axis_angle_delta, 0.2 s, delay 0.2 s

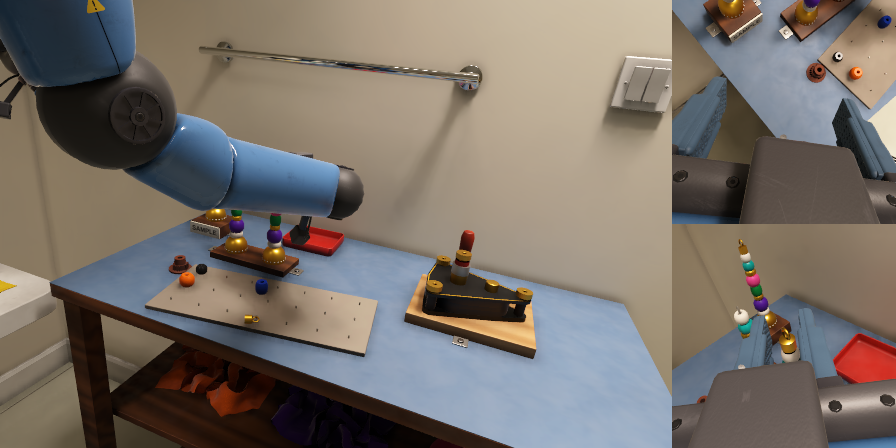R 594 -153 195, 59 79 -15, 80 -60 0, 26. L 464 120 230, 45 -45 -77, -70 -71 0, 94. Camera -67 -547 399, 86 35 -36, 41 -91 10

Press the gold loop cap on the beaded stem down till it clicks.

right position: 0.8 0.7 1.1; rotation: -0.76 0.51 0.41 16.1
left position: 0.0 0.0 0.0
